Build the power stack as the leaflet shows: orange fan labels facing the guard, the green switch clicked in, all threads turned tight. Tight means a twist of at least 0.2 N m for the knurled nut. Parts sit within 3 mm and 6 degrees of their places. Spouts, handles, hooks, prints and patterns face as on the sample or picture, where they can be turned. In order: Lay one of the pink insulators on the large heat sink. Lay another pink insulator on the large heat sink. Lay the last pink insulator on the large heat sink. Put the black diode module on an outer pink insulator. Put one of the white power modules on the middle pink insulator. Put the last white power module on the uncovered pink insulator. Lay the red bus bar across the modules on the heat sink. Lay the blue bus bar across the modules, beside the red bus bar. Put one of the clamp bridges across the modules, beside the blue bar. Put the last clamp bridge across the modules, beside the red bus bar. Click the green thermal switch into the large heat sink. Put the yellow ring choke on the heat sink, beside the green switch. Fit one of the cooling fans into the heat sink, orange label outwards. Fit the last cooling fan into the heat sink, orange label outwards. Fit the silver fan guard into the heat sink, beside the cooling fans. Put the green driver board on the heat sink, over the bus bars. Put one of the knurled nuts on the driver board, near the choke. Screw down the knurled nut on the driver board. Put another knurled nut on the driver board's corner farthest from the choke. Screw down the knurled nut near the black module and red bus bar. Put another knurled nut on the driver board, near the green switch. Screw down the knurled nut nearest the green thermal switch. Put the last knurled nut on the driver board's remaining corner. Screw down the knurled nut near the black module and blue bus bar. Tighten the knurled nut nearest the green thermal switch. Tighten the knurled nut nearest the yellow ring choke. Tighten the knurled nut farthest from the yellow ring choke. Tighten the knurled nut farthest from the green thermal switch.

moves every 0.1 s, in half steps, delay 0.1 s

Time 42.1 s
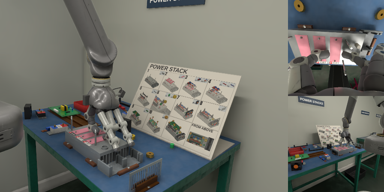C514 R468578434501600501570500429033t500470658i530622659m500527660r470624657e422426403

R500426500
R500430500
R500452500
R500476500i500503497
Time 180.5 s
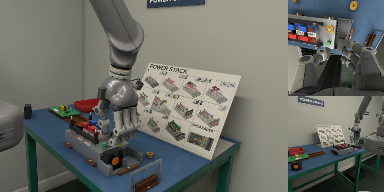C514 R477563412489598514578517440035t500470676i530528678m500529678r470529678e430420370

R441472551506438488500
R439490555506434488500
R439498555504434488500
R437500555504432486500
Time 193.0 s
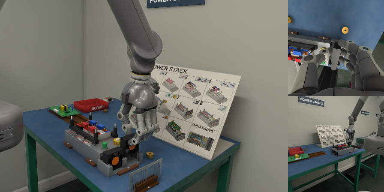C514 R496573423494599510575511435020t500479676i530514675m500523677r470520678e449428378

R498490500498500502500i500500501m500488497
R498486500t500508497
R500490500
R500494500i500501500m500489496r500495498
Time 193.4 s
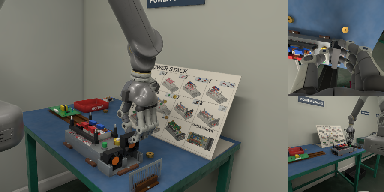C514 R496571423493599509575511435020t500479676i530515676m500522678r470519678e448428378

Rt500507498m500490497r500496499
Rt500506498
Rr500497499
Rm500491497
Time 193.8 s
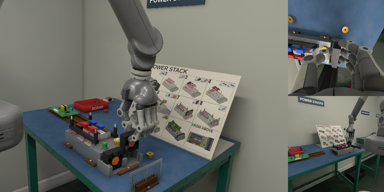C514 R496570423493599509575511435020t500478676i530515676m500522678r470519678e448428378

Ri500501500
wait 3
R500502500498500500500
R502506500492496502500
R502510500488494502500
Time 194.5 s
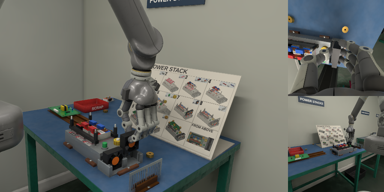C514 R496571423493600506576510436020t500478676i530516676m500522678r470519678e449428379

R502510502492496502500
R500510502t500508497i500499500m500490497r500496499
R498512498
R498510500
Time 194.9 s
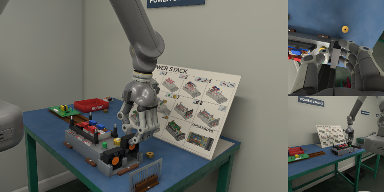C514 R496574423492600503577508437020t500479676i530516676m500522678r470519678e451430381

R500510500
R500510500
R500512500
R500512500
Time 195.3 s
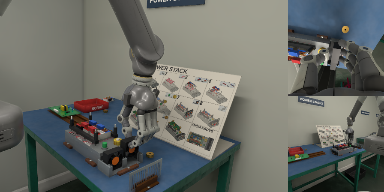C514 R496576423492600503577508437020t500479676i530515676m500522678r470519678e453431382

R500510500
R500510500t500507498i500501500m500491497r500497499
R500510500
R500508500t500504498m500494498r500498499
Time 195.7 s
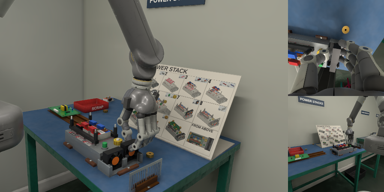C514 R496579423492600503577508437020t500479676i530516676m500522678r470520678e454432383

R500504500t500501500i500499500m500499500r500499500
Rt500499500i500501500m500501500r500501500
Rt500498500i500502500m500503500r500503500
Rt500497500i500504500m500503500r500504500
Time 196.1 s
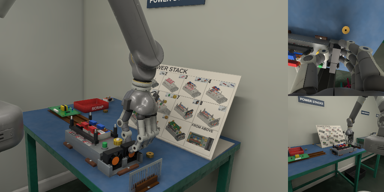C514 R496579423492600503577508437024t500477676i530517676m500524678r470521678e455432383

Rt500496500i500505500m500504500r500504500
Rm500502500r500503500
Rt500497500i500502500m500500499
Rt500497500m500499500
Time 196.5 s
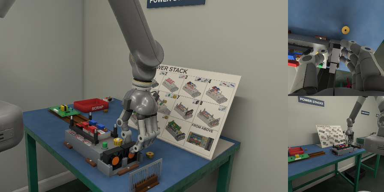C514 R496579423492600503577508437028t500475676i530521676m500527678r470525678e455432383

Rt500496500m500499500
hold
hold
hold
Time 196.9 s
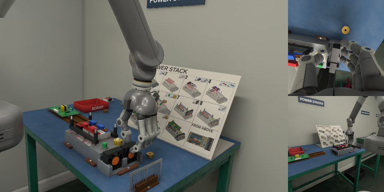C514 R496579423492600503577508437030t500473675i530521676m500526678r470525678e455432383

hold
R500496500
R500488500
R500468500i500502501r500501500
R500452500t500501500i500503501
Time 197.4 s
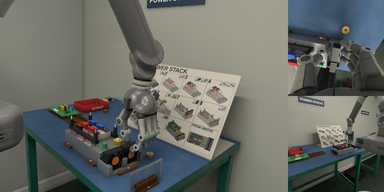C514 R496577423491600503577508437031t500471676i530521676m500526678r470525678e452431382

R498446500i500504501
R500450500i500503501
R502464500
R500482500
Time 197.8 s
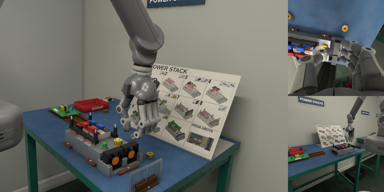C514 R496566423492600503577508437030t500472675i530525678m500526678r470526678e445427379

hold
R500498500
hold
hold
Rt500499500i500501500r500501500
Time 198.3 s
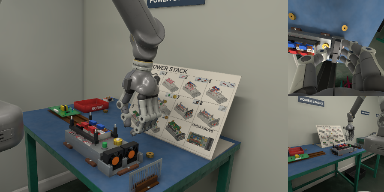C514 R496564423492600503577508437030t500472675i530525678m500526678r470526678e445426379

Rt500490504i500514503m500509503r500514503
Rt500469507i500547504m500530506r500539506
Rt500450504i500579491m500551503r500571495
Rt500446497i500581477m500553497r500574483
Rm500537494
